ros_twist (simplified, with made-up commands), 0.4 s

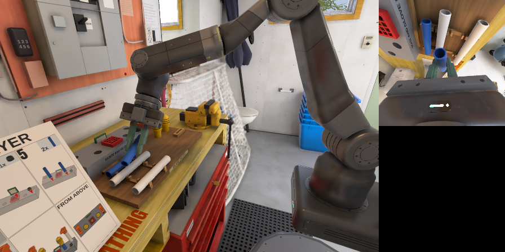R 595 258 101, 7 51 -86, -95 -24 -21, 21. Base. Camera 244 637 376, 39 -83 -39, -91 -41 -3

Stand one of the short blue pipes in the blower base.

twist: {linear: {x: 0.062, y: 0.006, z: 0.051}, angular: {x: -0.47, y: -0.41, z: 0.40}}
gripper: {position: 0.000}
cmd_vel: {linear: {x: 0.000, y: 0.000}, angular: {z: 0.000}}
